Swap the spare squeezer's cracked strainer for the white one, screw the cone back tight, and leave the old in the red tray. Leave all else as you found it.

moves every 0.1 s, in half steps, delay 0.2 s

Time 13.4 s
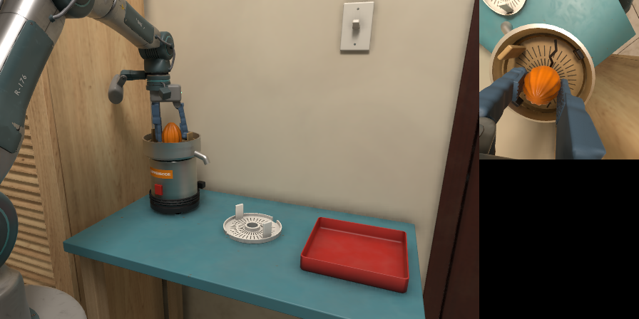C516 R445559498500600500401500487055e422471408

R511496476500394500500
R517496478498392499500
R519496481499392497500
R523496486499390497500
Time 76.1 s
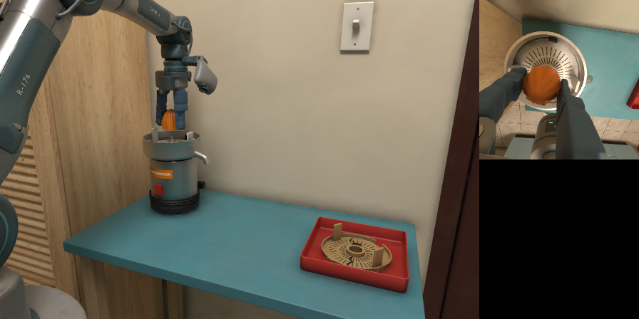C516 R457551495501600500584500446055e427470405

hold
hold
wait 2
R497512498
R497526498
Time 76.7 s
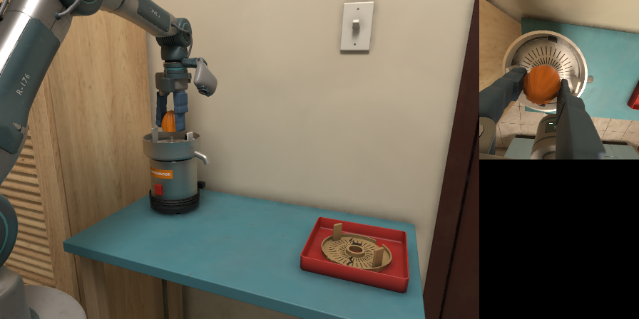C516 R457551495501600500584500446055e427470405

R497528498
R498520496
R499508497502500501500
R499506497
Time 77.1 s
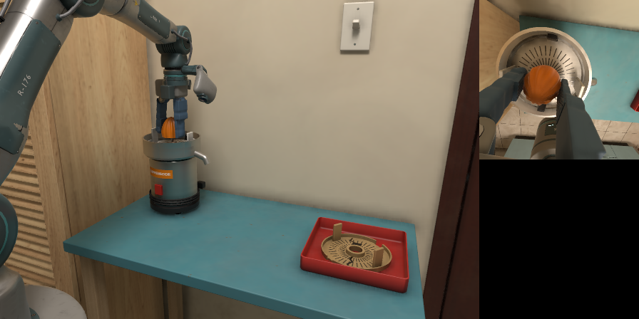C516 R457556495501600500584500446055e427471406

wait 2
R499504494
R500502493
hold
R502502497
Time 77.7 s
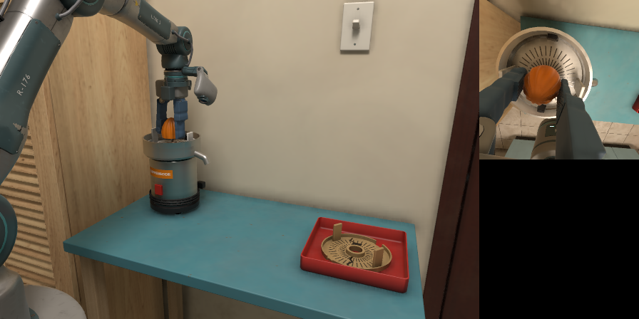C516 R457556495500600501584501446055e427471406

hold
R502496501
R501496503
R500496504
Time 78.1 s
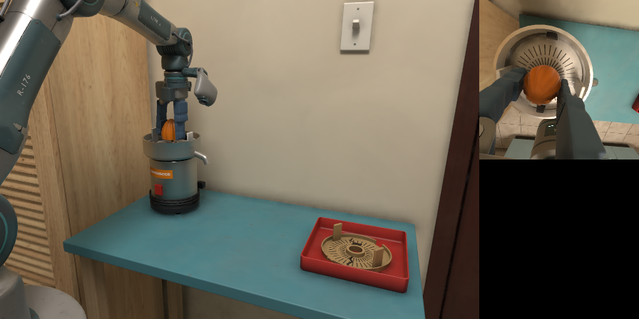C516 R457557494500600500584500446055e427471406

R498496503
R496496502
R496496500
R497496498
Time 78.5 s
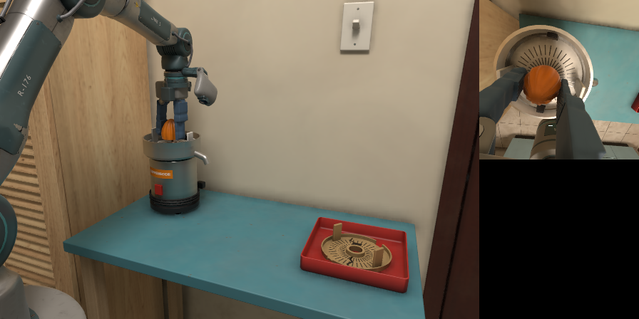C516 R457557495500600500584500446055e427471406

hold
R501496498
hold
hold
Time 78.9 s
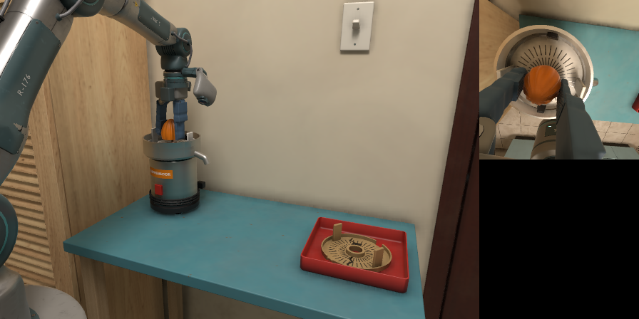C516 R457557494500600500584500446055e427471406

hold
R498504499
R498510499
R498510499
R498502499500506500500
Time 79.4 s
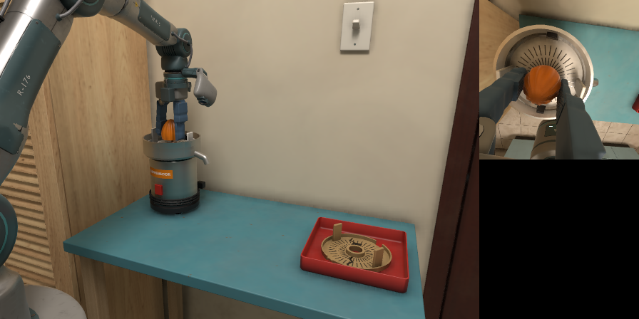C516 R457558495500600500584500446055e427471406

R493500493500544500500
R484500488500586500500
R480500487500606500500
R475500491502608501500
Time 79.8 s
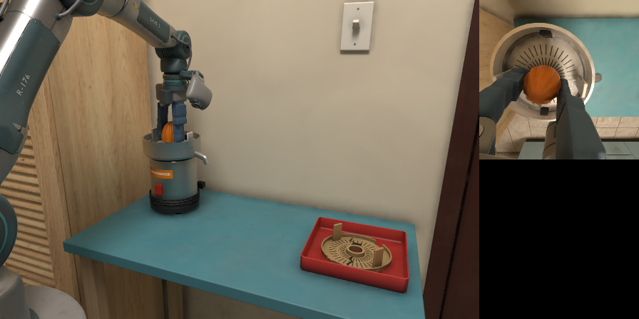C516 R456559493500600500571500429054e427471406

R474500495502608501500
R474500500501610503500
R475500505501608503500
R477500509502608501500
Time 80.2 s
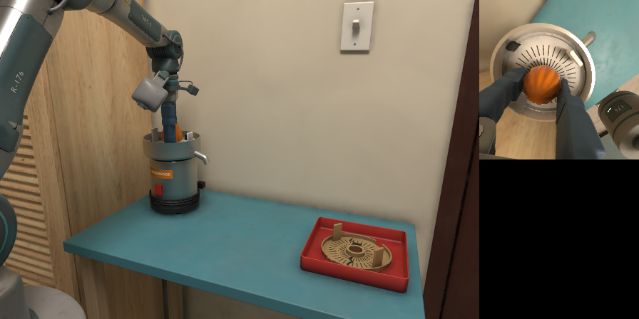C516 R451559492501600500499500400054e425469403

R481500514503608502500
R484500518503608502500
R489500521503608502500
R491500521503602502500
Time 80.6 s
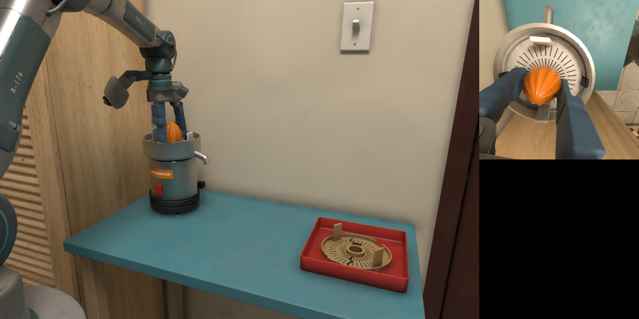C516 R446559495501600499421500438054e423470406

R496500514504564500500
R500500504504524500500
hold
hold
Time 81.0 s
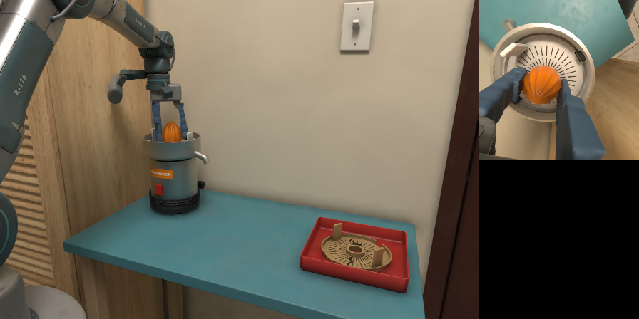C516 R445559498500600499402500482055e422471408

R501500498500500500512
hold
hold
hold
hold
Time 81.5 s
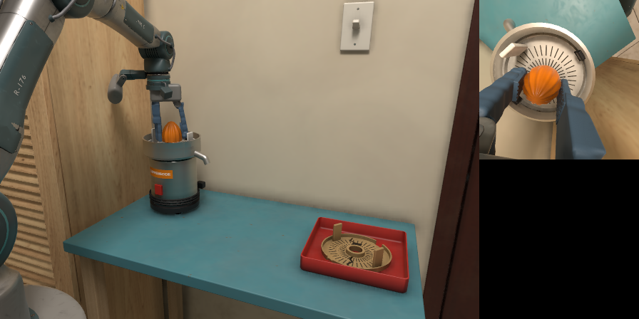C516 R445559498500600500402500482061e422471408

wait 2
R496498495
R494496491502494501500
R497496482500456500500
R507496474500416500500
R515498474500396500500
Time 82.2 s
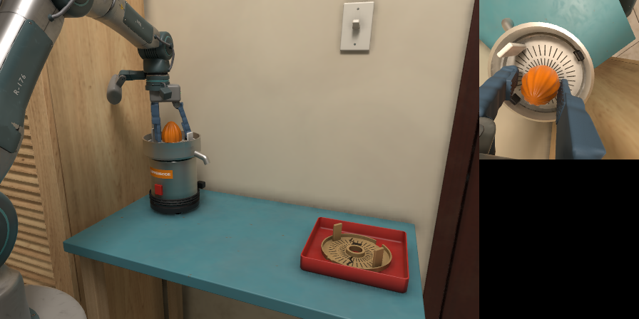C516 R444559497500600500402500481067e422470407

R518498476500392500500
R522498481499392497500
R527498484499392497500
R528496490498392499500
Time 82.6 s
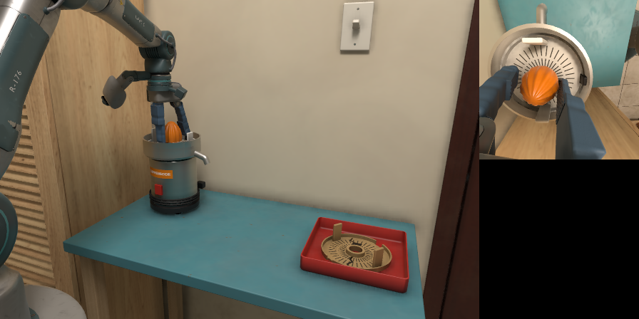C516 R447559492499600501445500416067e423468403

R528498497498392499500
R528498504499394497500
R526498507499394497500
R523498512499392497500
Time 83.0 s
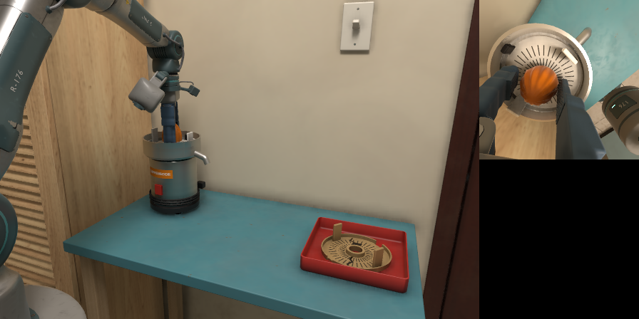C516 R452559491499600500512500401067e425468403

R521498516501400498500
R510498511500436500500
R498498506500476500460
R493496503501498498460
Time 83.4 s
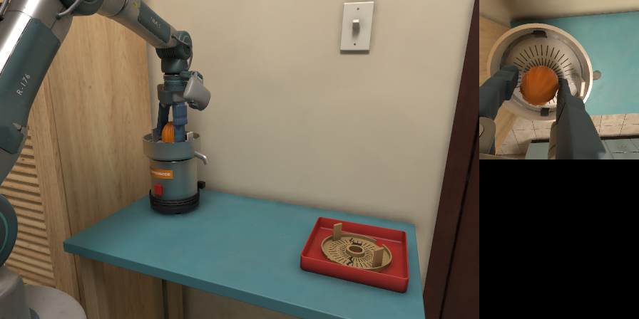C516 R458559494500600500582500443067e428471406

R497496498501502498460
R498496499500502500460
R499496497500500500490
R499496497500500500490
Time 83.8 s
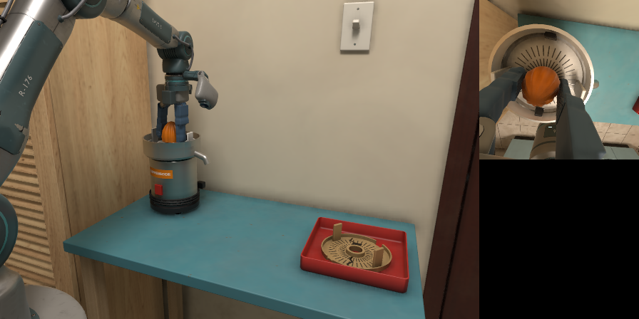C516 R457559495500600500584500446057e428471406

R498496496500508500490
R492496490500546500500
R485496483500584500500
R479496484500604500500
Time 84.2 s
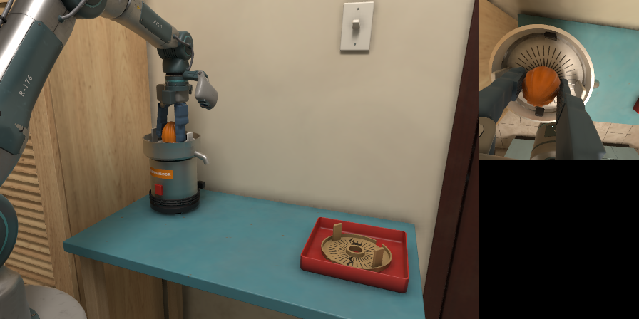C516 R457559495500600500583500444056e428471406

R475496487501608503500
R474496493501608503500
R473496497501606503500
R473496504501606503500
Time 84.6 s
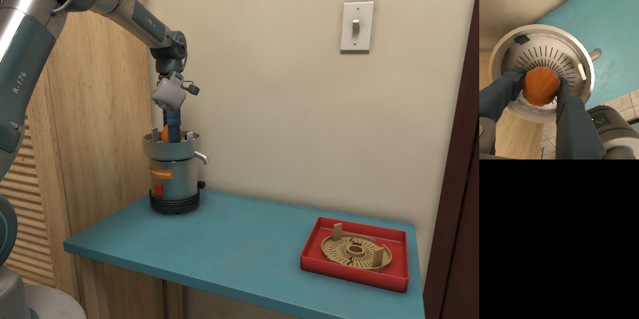C516 R453559492501600500528500404056e425469404

R476496508503608502500
R477496514503608502500
R480496516503606502500
R484496521503606502500
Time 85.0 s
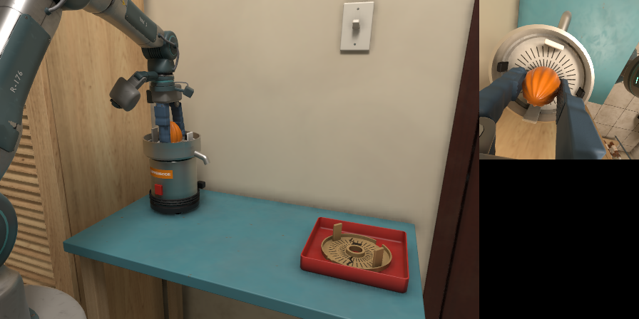C516 R448559492501600499451500413056e423468404

R489496521503600502510
R494496513504564500500
hold
hold
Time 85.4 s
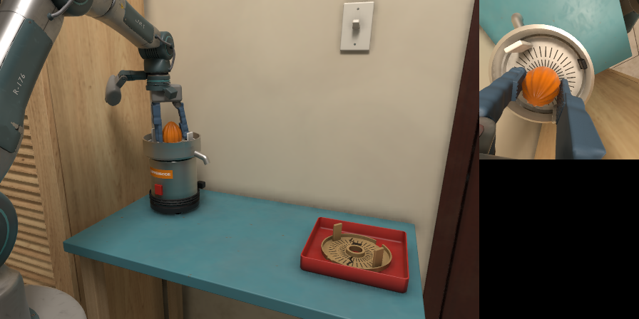C516 R445559496500600499404500473056e422471407

hold
R497500498
R496500495500492500500
R500498486500456500500
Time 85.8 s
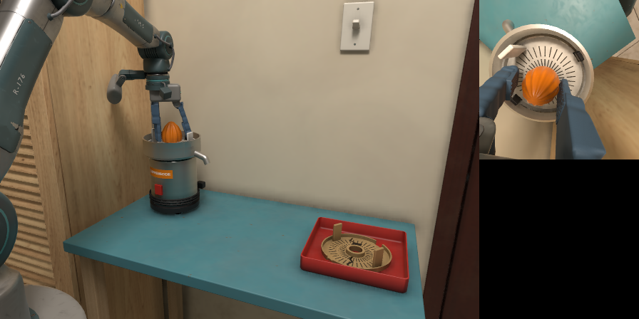C516 R444559497500600500402500482066e422470407

R506496475500416500500
R513496473500396500500
R518498476498392499500
R524498482498392499500
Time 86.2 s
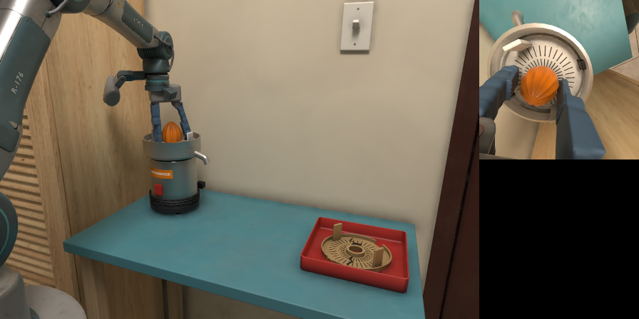C516 R445559494500600500417500444066e422468404

R526498486498392499500
R528498490500392500500
R529498495501392498500
R529496502499394497500
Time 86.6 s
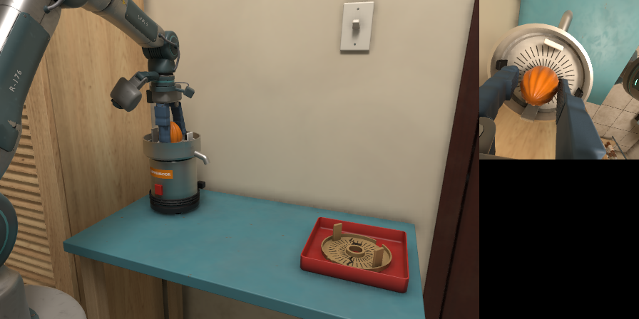C516 R449559491500600500472500404066e424468403

R526496507499394497500
R525498513499392497500
R521498516501400498500
R509498513501436498500
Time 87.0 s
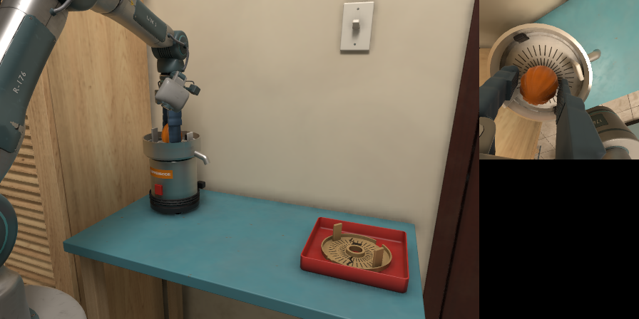C516 R455559492499600500549500413066e426469404

R498498506501476498460
R494496501501498498460
R496496500500502500460
R498498499500502500460
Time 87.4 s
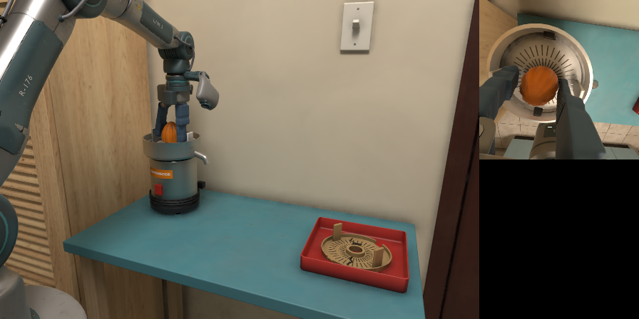C516 R458559494500600500585500447066e428471406

R501498498500500500490
R501498498500500500490
R500498496500508500490
R493498488500546500500
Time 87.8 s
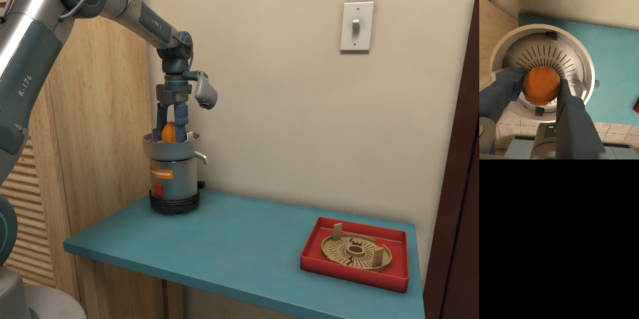C516 R457559495500600500584500446055e428471406

R486498484500586500500
R479498484500604500500
R477498488499608502500
R475498491501608503500
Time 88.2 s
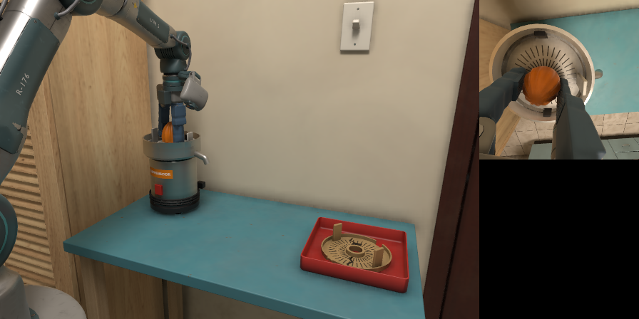C516 R456559493500600501563500422055e427470405

R474498495501608503500
R475498503501608503500
R477498507502608504500
R478498512502606504500
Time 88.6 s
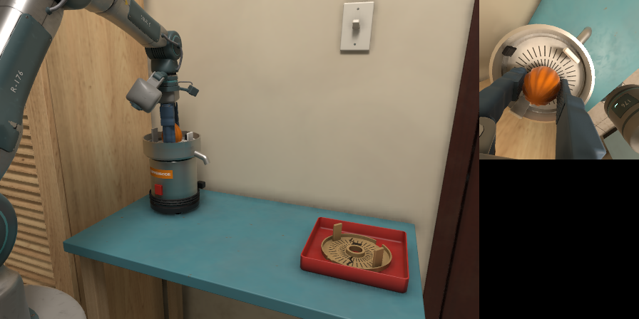C516 R451559492501600500488500401055e424468403

R481498514503606502500
R485498519503608502500
R490498520503602502511
R495498511503564502500
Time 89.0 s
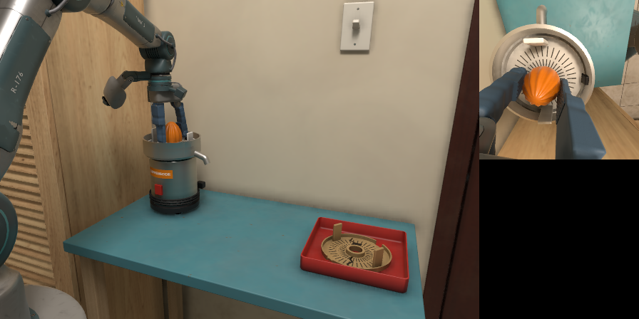C516 R446559494501600499421500439055e422469405

R498498503
R500498500503502499500
hold
hold
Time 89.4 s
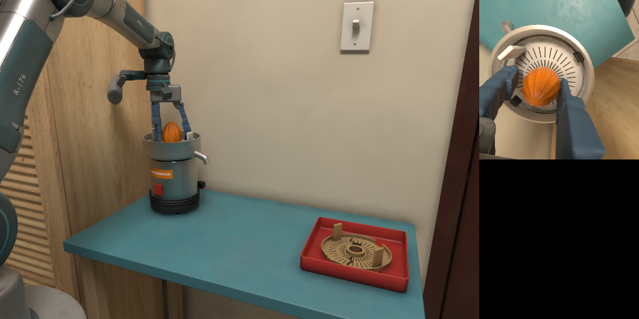C516 R445560497500600500401500483066e422471407

R497498498
R493498496500492500500
R497496486500456500500
R506496475500416500500
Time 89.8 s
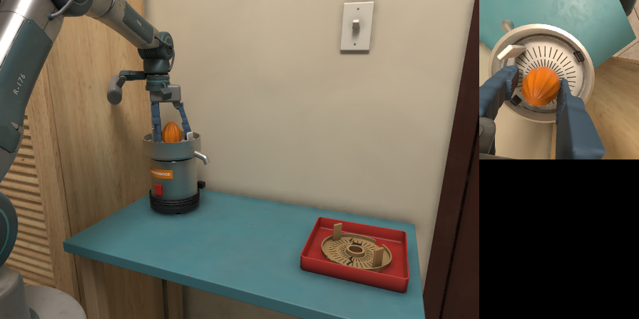C516 R444560497500600500402500481066e422470407

R516496472500396500500
R521498475498392499500
R522498481498392499500
R526498486498392499500
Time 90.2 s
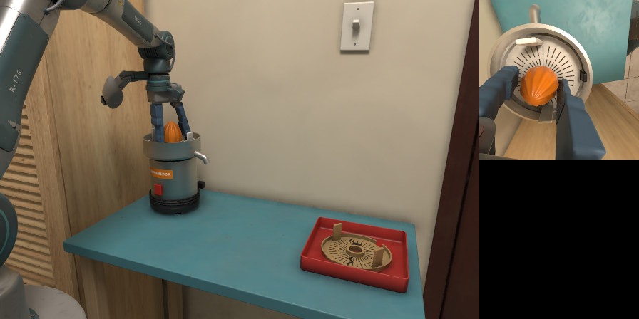C516 R446559493500600501429500429066e422468404

R528498490498392499500
R529498495499392497500
R529498502501392498500
R526496507500392500500
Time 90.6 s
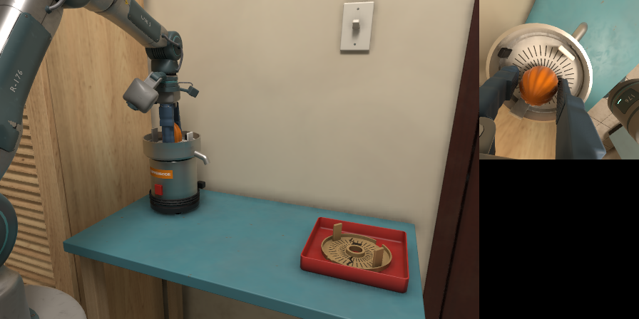C516 R453560491500600500512500401066e425468403

R523498512498394499500
R520498517499400497500
R509498513501436498500
R498498506501478498460
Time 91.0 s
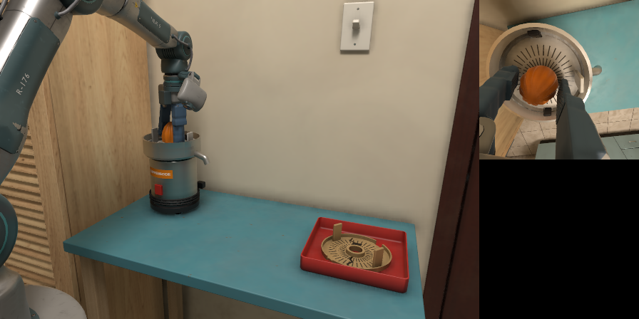C516 R457559493499600500572500431066e427470405

R494496501501498498460
R496496500501502498460
hold
R499496497500500500500
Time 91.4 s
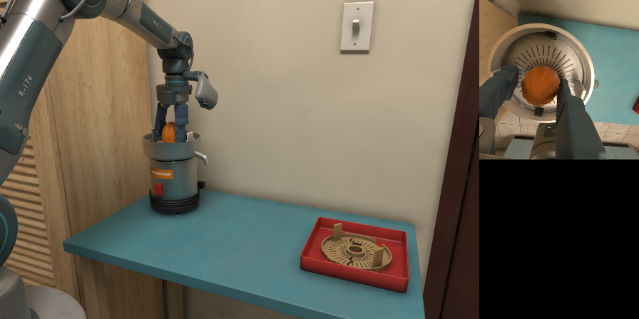C516 R458560495500600500584500446066e428471407

hold
R499498497500500500460
R501498498500500500490
R499498497500508500490
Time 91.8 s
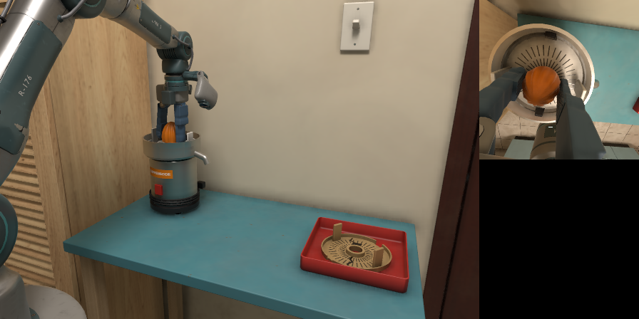C516 R457560495500600500584500446056e428471406

R492498490500544500490
R485498483500584500500
R479498484502604501500
R477498488501608503500
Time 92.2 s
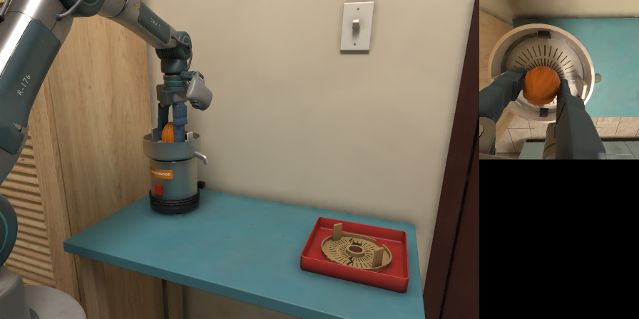C516 R456560493501600500563500422056e427470405

R474498493501608503500
R473498497501608503500
R475498503502608504500
R477498507503606502500
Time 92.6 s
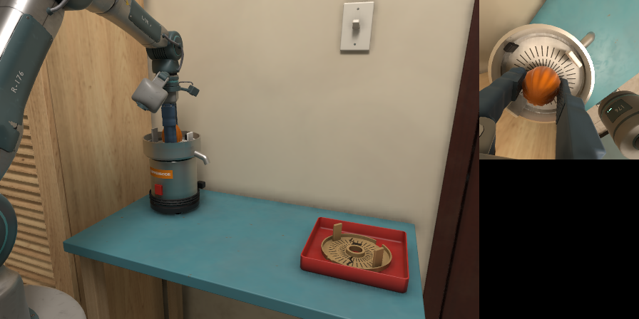C516 R451560491501600500498500400056e425468403

R480498513503606502500
R482498517503608502500
R485498519503608502500
R490498520504600500510
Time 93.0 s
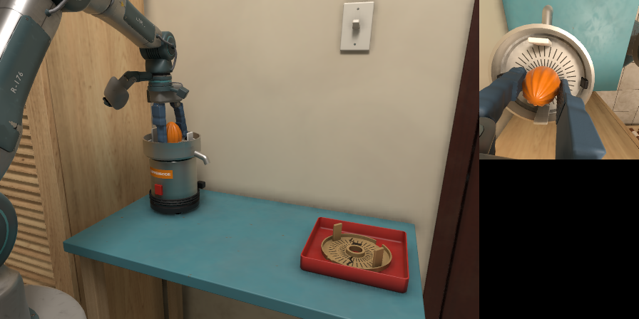C516 R446560494501600499428500431056e423469405

R495498511504564500500
hold
hold
hold
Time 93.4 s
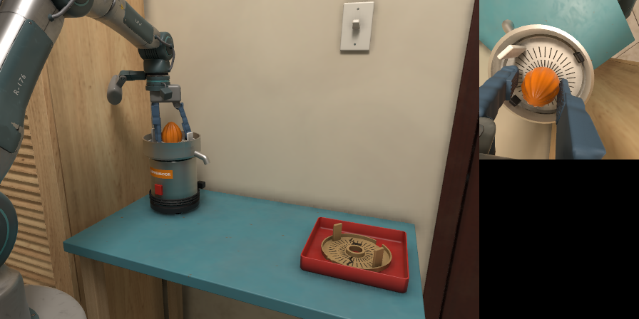C516 R444560497500600500401500483066e422471407

R498498499
R495498497500492500500
R499498487500456500500
R506496475500416500500
